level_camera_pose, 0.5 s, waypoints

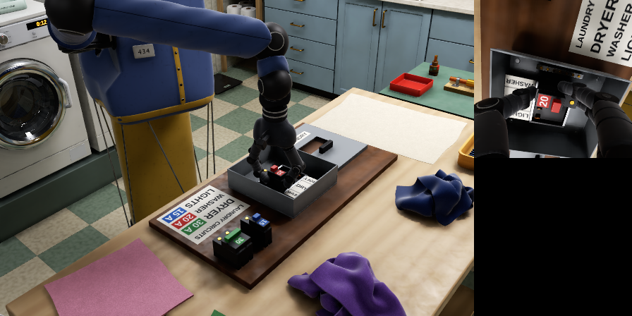R 61 735 1081, -1 100 3, -84 -2 54, 51, tips 0 -39 175, 15 17 173, -15 51 178. Base. Camera 808, -3 53 85, 100 5 0
R515684520499600503416498554051t500500500i500500500m500500500 B500500500

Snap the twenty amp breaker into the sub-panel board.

R515683520500600501416499554036t500525493m500465494
